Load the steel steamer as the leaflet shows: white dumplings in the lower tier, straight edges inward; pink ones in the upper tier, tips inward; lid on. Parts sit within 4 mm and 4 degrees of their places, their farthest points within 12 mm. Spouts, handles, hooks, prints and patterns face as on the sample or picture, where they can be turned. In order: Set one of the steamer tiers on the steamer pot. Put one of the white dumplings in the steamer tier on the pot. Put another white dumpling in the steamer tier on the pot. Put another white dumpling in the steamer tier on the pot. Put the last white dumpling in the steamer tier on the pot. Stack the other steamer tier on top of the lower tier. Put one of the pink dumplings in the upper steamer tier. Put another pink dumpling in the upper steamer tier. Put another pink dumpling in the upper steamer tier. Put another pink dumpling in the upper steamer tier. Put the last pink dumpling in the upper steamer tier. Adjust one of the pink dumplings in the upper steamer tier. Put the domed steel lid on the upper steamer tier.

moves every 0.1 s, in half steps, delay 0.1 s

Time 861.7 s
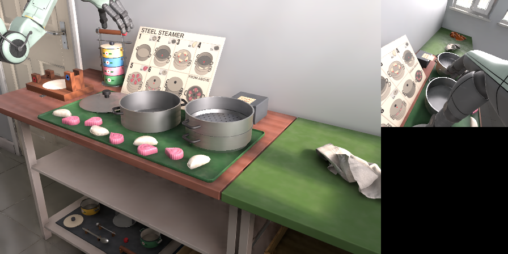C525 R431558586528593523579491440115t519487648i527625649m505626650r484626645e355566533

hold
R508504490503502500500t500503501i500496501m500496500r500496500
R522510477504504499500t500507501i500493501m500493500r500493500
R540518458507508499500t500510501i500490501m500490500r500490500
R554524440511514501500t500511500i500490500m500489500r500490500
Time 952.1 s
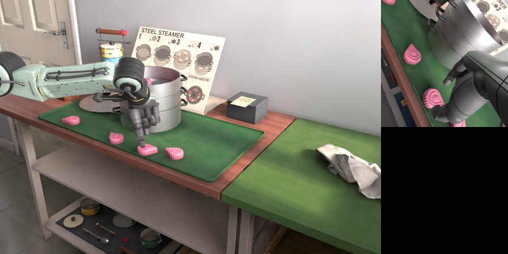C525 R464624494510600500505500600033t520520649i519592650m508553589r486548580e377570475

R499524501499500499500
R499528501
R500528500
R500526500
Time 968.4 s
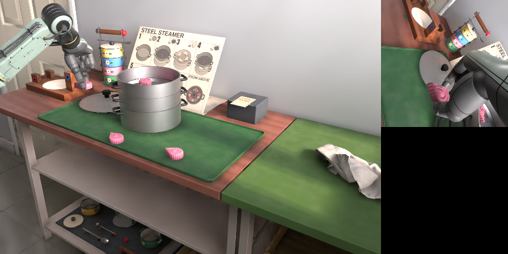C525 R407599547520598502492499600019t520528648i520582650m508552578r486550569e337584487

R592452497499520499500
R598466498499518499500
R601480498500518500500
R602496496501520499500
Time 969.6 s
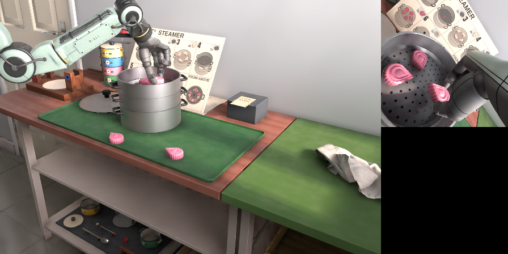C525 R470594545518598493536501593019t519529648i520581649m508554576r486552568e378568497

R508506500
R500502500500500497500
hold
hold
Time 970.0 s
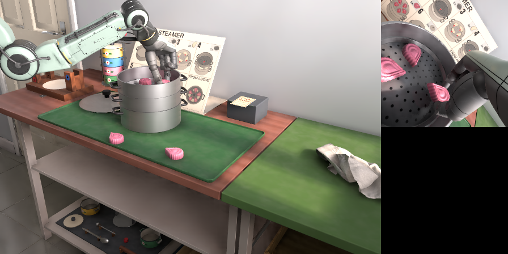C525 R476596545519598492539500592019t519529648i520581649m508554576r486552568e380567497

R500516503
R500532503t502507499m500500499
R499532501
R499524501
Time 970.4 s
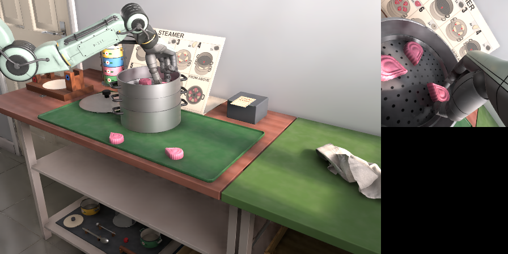C525 R476600545519598492539500592019t520529648i520581649m508554576r486552568e379567497

R499512501
hold
R500500500
hold
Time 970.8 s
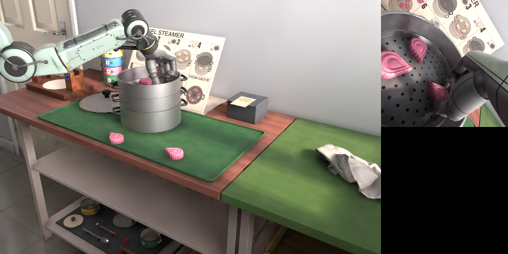C525 R476603545519598492539500592018t521530649i520581649m508554576r486552568e378568497

Rt500505499i501495499
Rt500501500i500498500
Rt500499500i500501500
hold
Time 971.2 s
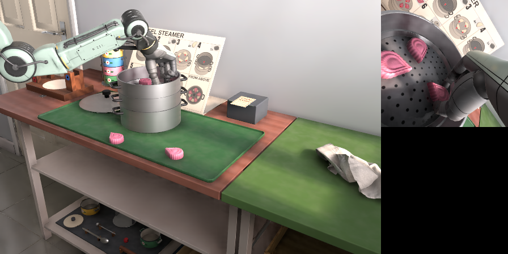C525 R476603545519598492539500592019t521529649i520581650m508554576r486552568e378568497

Rt500499500i500501500
Rt500499500i500501500
Rt500497500i500503500
Rt500492500i500508500m500499504r500499503
Rt499492500i499508500m500499507r500499506
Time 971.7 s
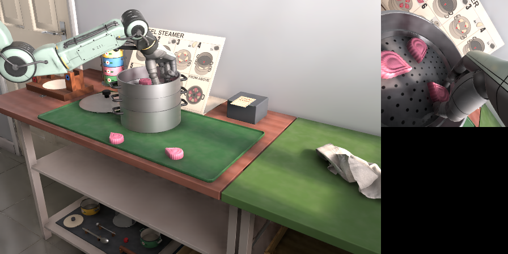C525 R476603545519598492539500592022t521527649i520584650m508554576r486552568e378568497

Rt499495500m500500507r500499506
Rm500500507r500499506
Rm500500507r500498505
Rr500498505
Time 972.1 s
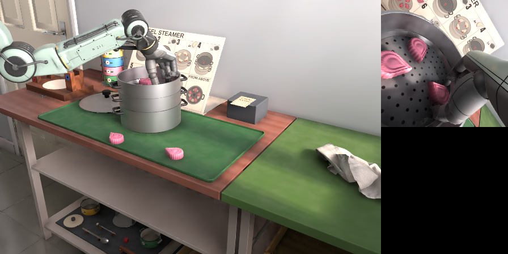C525 R476603545519598492539500592033t520520649i519591650m508553582r486551574e378568497

Rm500500504
hold
Rr500500501
R499496499
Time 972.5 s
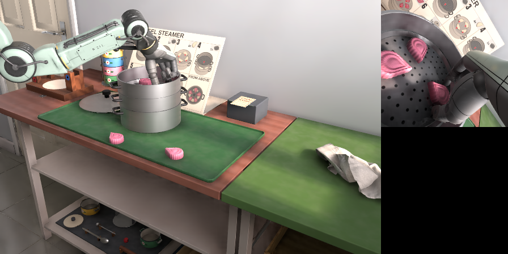C525 R476603545519598492539500592033t520520649i519592650m508553590r486548579e378568497

R497480497
R495458494
R481436485499504499500
R465426470499508499500
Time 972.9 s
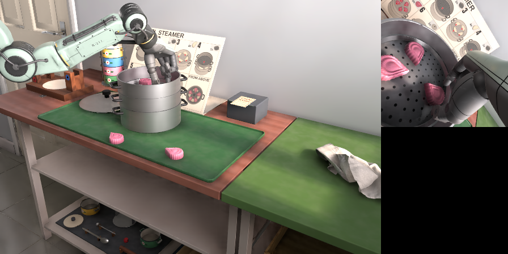C525 R475597544519598492539500592033t520520649i519592650m508553590r486548580e378568497

R443438452499512499500
R426458440497512497500
R420482432497512497500
R418502431499512499500
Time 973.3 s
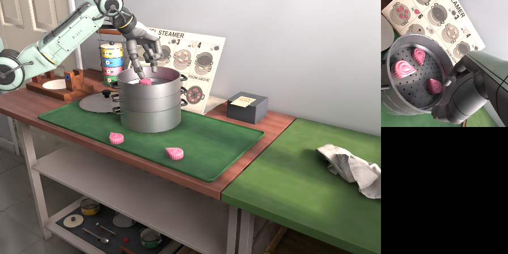C525 R462584533522597489546499589033t520520649i519592650m508553590r486549580e371573493

R420518432497512500500
R421530434497510500500
R432552443496512498500
R446574455496514498500
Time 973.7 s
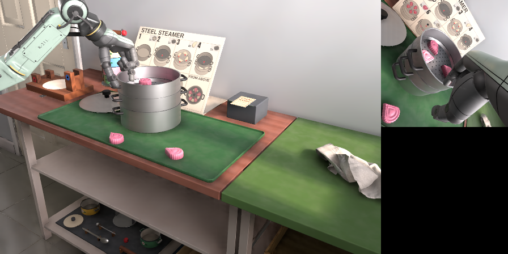C525 R446588520523597487553499585033t520520649i519592650m508553590r486549580e352581487

R465594473496512498500
R484604488496512498500
R494602497497510497500
R497594500497508497500
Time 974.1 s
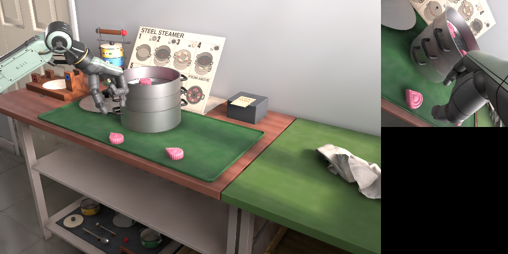C525 R438610513523596482562500579033t520520649i519592650m508553590r486549580e332584483

R499572501497508497500
R499548501
R500524500
hold
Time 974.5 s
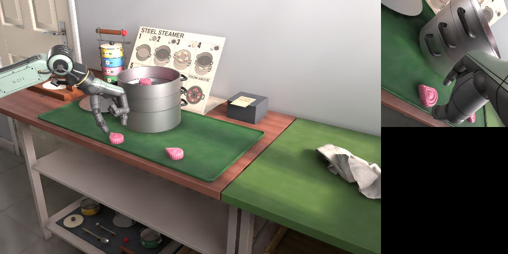C525 R438624513523595480565500576033t520520649i519592650m508553590r486549580e326585482

hold
hold
R499512501t500498500i500502500
R499524501500502500500
R500530500
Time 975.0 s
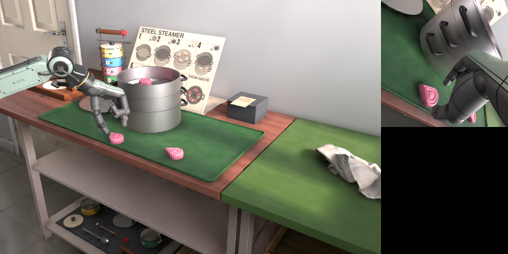C525 R438625513524595480565500576033t520520649i519592650m508553590r486549580e325585482

R500530500
R500526500
R500520500
R497510500
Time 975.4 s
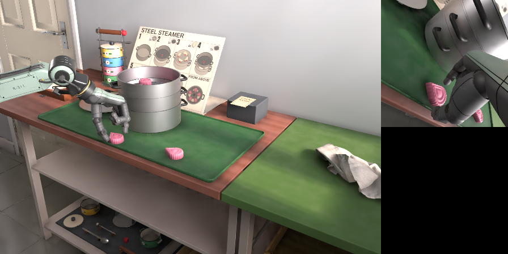C525 R438631513523595480566500575035t519519649i519594650m508553590r486549580e324585482

hold
R500500500
hold
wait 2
Rt500504500i500497500
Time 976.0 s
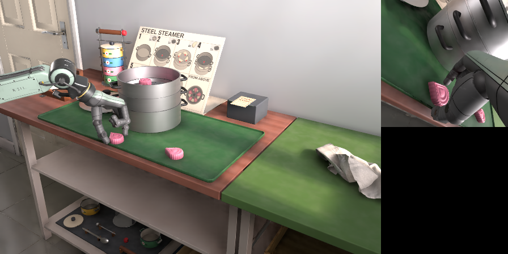C525 R438633513523595480566500575035t519519649i519594650m508553590r486549580e324585482

Rt500506500i500495500
hold
Rt500504500i500495500
Rt500504500i500496500
Ri500496500
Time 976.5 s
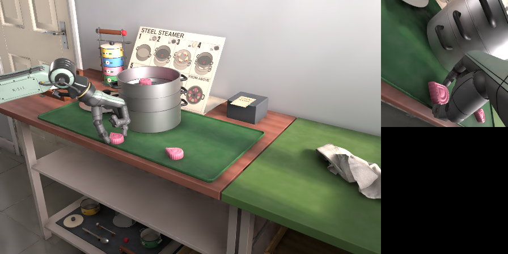C525 R438633513523595480566500575028t519523649i519589650m508553590r486549580e324585482

Rt500504500i500496500
Rt500504500i500496500
Rt500502500i500498500
Rt501506499i501495499m500500497r500500497
Rt501507499i501493499m500499496r500500496
Rt501509498i501492498
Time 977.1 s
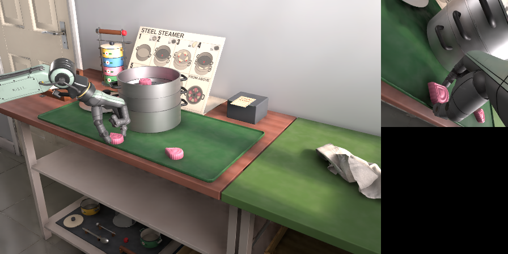C525 R438633513523595480566500575024t519526649i520585650m508553589r486549579e324585482

R500492500t501507499i501494499m500500496r500500497
R500474500500502500500t501505499i500497499m500500496r500500497
R501448501500508500500t501504500i500497500m500500496r500500497
R501424501500518500500m500501497r500501498
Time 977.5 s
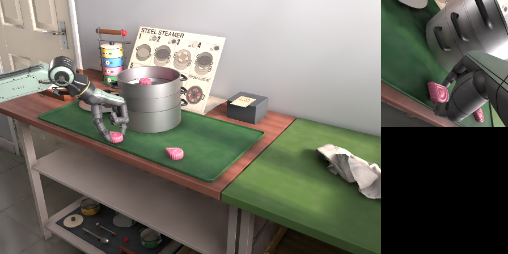C525 R438630513523595479566500575022t519527649i520584650m508552584r486549575e324585482

R503408503500528500500m500501499
R505402506500532500500
R511402512500534500500t500504499i501495499r500501499
R520404522499534501500t500505499i501494499m500500499r500501498
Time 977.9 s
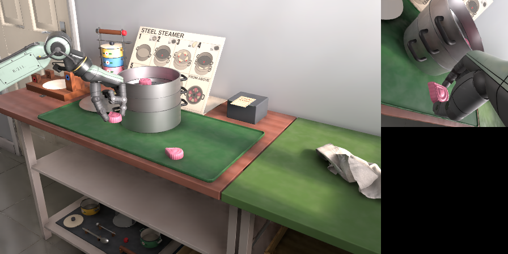C525 R438614513520595476577500564022t520528649i520584650m508553581r486549573e328584483

R531410537499534501500t500506499i501493499m500500498
R540418547500534500500m500500497r500501497
R545430556500534500500m500500497
R548444559500534500500t500508499i501492499m500501497r500501498
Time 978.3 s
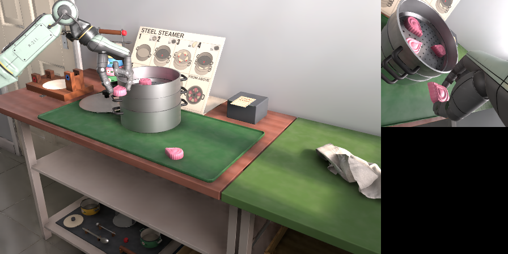C525 R443594519513595472591500541021t520528649i520583650m508553580r486550571e345582491

R545468556500534500500r500501498
R541496552500534500500
R536526543500532500500
R528550534500530500500
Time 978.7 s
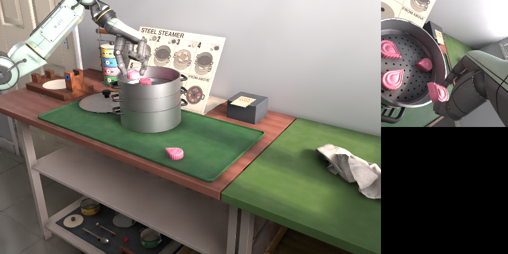C525 R454584532504595470599500512020t520529649i520582650m508554577r486552568e360575504

R519556524499524499500
R512546513499516499500
R507528507501510499500
hold
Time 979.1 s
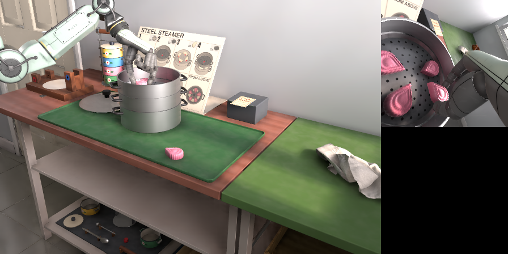C525 R458595538498595468600500493019t520530649i520582650m508554577r486552567e364573509

R500502500i501494499
Rt500504499i500497499m500500501r500499502
Rt500503499m500499503r500498503
R499508499m500499504r500498504
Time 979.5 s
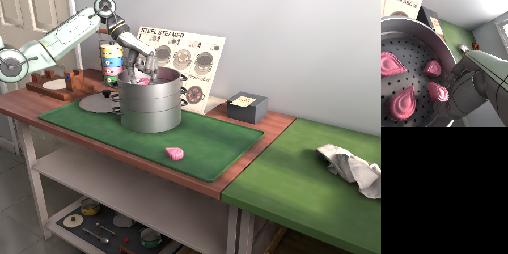C525 R458596538497595469600500491019t520530649i520581650m508554577r486552567e364573509

R499524499r500499503
R499532499
R500528500
R500518500m500500502r500500501
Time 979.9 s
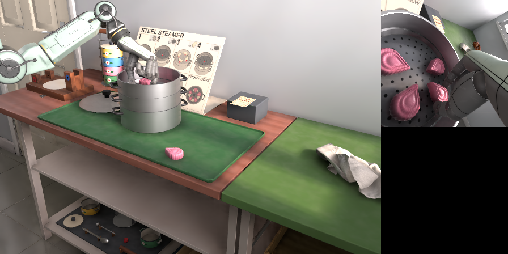C525 R458601538498595469600500491019t520530649i520582650m508553580r486550572e362573508

R500508500
hold
hold
Rt500502500i500498500
Rt500499500i500499500
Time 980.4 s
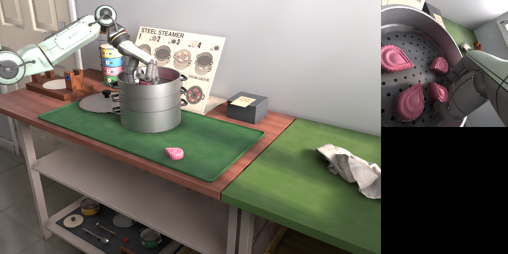C525 R458603538498595469600500491019t519529648i520582650m508553582r486550573e362574508

Ri500501500
Rt500499500
Rt500499500i500501500
Rt500499500i500501500
Rt500495500i499505500
Rt500492500i499509500m500500503r500499503
